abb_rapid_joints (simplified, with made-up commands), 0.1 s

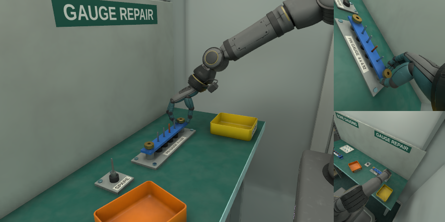R joints 66 36 58 107 -15 24 -31, 524 -74 851, -1 0 -100, 93 38 -1, 30, tips 13 18 104, 20 60 106, 5 60 105. Torso joints 461. Base. Camera 199 552 1142, 48 -80 -35, -86 -51 -3
MoveAbsJ [66.0,36.3,58.1,106.8,-15.3,23.7,-31.1], v10, fine, tool0;
g_MoveTo 29.5;
Set_thumb [12.7,17.9,104.4];
Set_index [20.1,60.1,105.5];
Set_middle [5.5,60.0,104.8];
Set_torso [461.2];
Set_base [0.0,0.0,0.0];

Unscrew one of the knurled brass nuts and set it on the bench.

MoveAbsJ [40.0,20.4,30.5,113.5,-17.6,13.1,5.0], v1500, fine, tool0;
g_MoveTo 29.9;
Set_thumb [12.9,18.1,104.4];
Set_index [20.1,60.2,105.5];
Set_middle [5.5,60.1,104.8];
Set_base [-0.1,0.0,0.0];
